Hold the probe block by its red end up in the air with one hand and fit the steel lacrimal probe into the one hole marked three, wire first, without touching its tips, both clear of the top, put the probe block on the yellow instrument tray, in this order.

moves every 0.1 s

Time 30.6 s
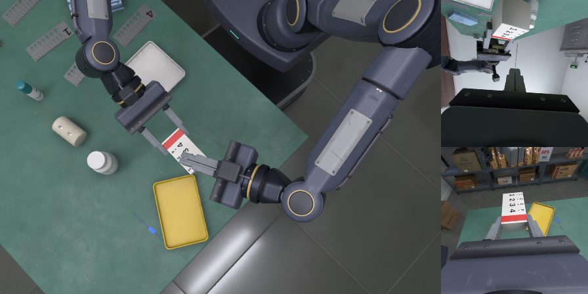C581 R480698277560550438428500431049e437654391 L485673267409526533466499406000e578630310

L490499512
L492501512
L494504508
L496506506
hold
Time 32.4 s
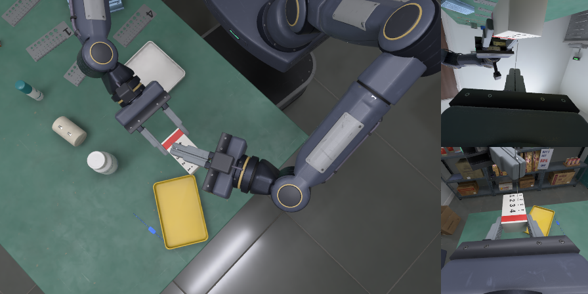C581 R480697277563543435428500431049e434657392 L481675271406512533467499406000e579632307

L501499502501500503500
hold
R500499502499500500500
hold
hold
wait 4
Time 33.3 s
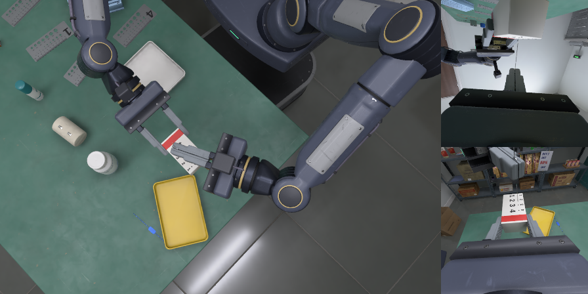C581 R480697277563542435428500431049e433658392 L481675271406510533467499406000e579633307

L499500502
L499502503
L500503503
L500503501
L500504501
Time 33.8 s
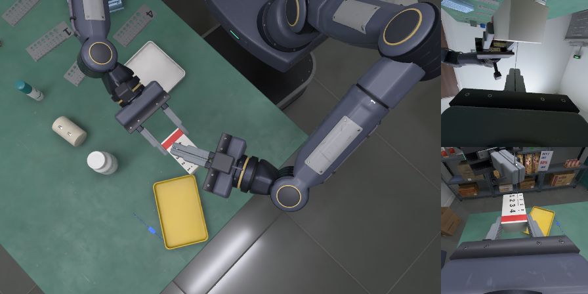C581 R480697277563542435428500431049e433658392 L480677271406510533466499406000e579633306

L500504502
hold
hold
hold
L500503501
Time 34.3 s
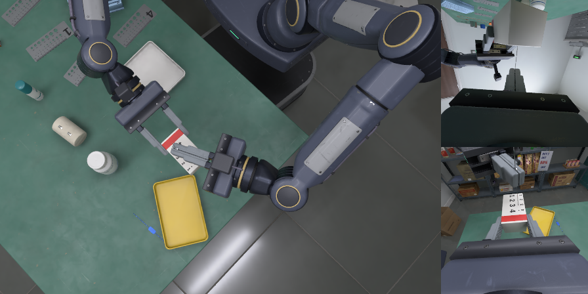C581 R480697277563542435428500431049e433658392 L480678272406511533467499406000e579634305

L500508501
L501510502
L501510502e503508492
L500510502
L500509502
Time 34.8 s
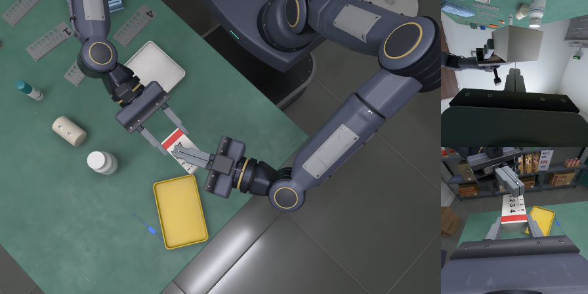C581 R480698277563543435428500430049e433658392 L480684271406510533467499406000e580637302

R501497501 L500508502
L501507501
hold
hold
hold
hold
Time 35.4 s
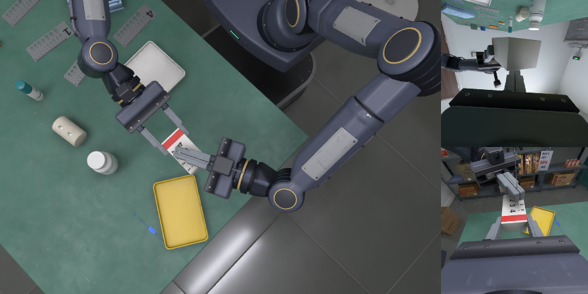C581 R480697277563542435428500431049e433658392 L481686271406510533467499406000e581638301

L500500502500500500524
hold
hold
hold
hold
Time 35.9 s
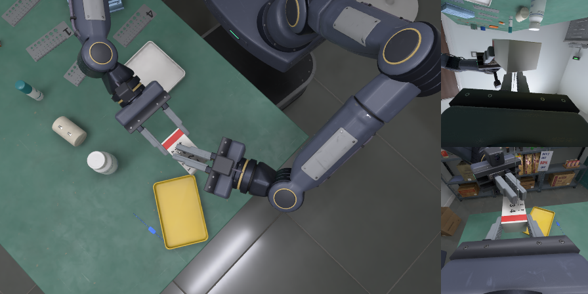C581 R480697277563542435428500431049e433658392 L481686271406510533467500406017e581638301

hold
hold
hold
L503498501
L509497498
L518497495
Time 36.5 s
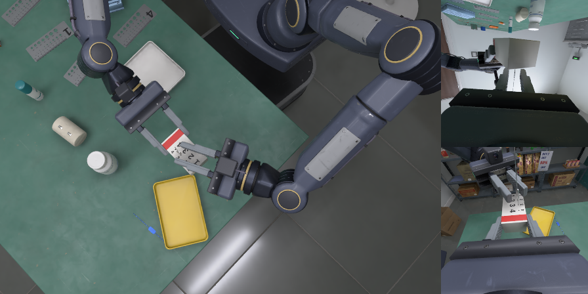C581 R480697277563542435428500431049e433658392 L483686270406510533467499406024e581638302

L525496493
L528496492
L528496491
L524496493
L518497495
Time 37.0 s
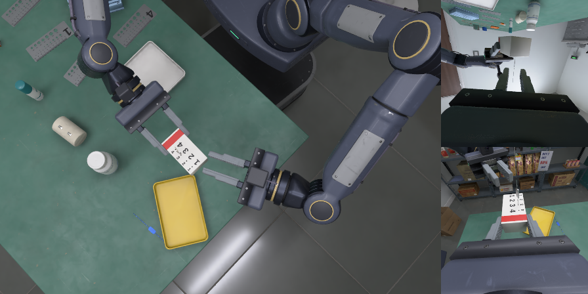C581 R480697277563542435428500431049e433658392 L498684265406510533467500406024e585637305

L511498498
hold
hold
hold
R499499497499503500500
R499500492499506500500
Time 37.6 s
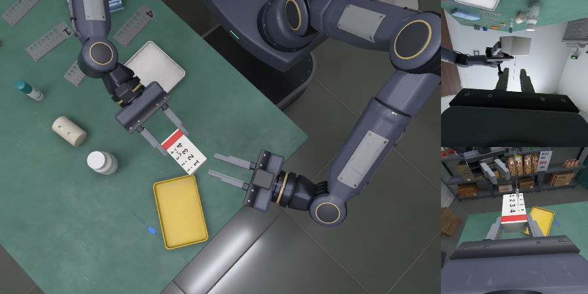C581 R480697276562542434427500432049e433658392 L499684265406510533467500406024e585637305

R499501486500510500500
R497503480500513499500
R497506477500515500500
R496509475500516500500
R496511474499517500500
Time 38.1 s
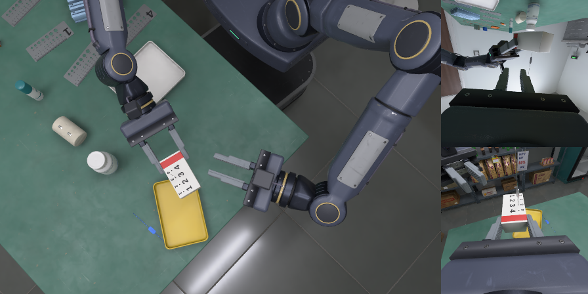C581 R479701264544543421413500452049e440655385 L499684265406510533467500406024e585637305

R495516473499517500500
R496525473500515500500
R497533475500513500500
R498536480499509500500
R499535486499504500500
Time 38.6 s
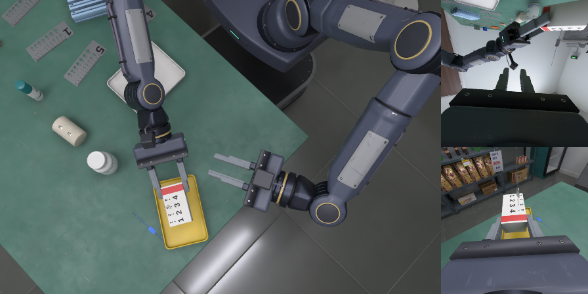C581 R477716249523542412403500475049e451660373 L499684265406510533467500406024e585637305

R498528492
R499519496
R500509500
hold
hold
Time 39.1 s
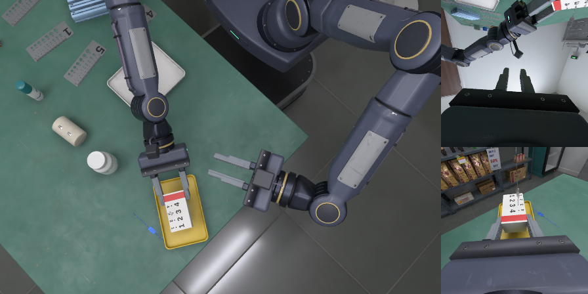C581 R477726247522542412403500476049e450669369 L499684265406510533467500406024e585636305

hold
R500505501499501500500
R500512500
R500514501
R500511501
